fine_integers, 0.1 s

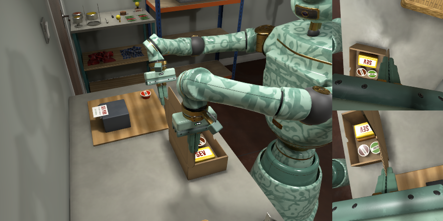R 620 -132 1020, 4 45 -89, 100 -8 1, 1. L 644 164 1046, 0 0 -100, 100 -8 0, 1. Base. Camera 901 657 1575, -28 -76 -58, -93 37 -4
61957,-13171,101984,-20468,-18942,-4899,124,64362,16405,104649,23015,21316,-14,88,0,0,0

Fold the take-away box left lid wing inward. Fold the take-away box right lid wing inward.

61953,-13178,102004,-20467,-18941,-4898,0,64351,16403,104656,23007,21313,-15,0,-3,-7,-1
